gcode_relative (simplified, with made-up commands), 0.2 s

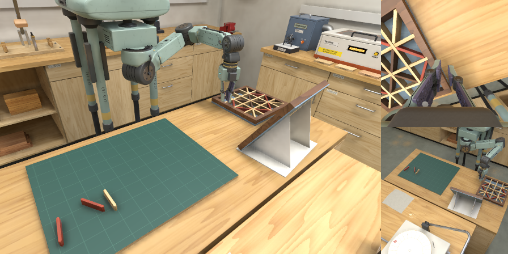R 486 305 80, 0 0 -100, -39 -92 0, 15. Base. Camera 1146 -441 548, -65 53 -55, 61 79 4

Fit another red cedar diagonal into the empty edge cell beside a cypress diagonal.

G91 G1 X12.9 Y-45.9 Z0.1 A0.1 B-0.2 C3.9 S15.3
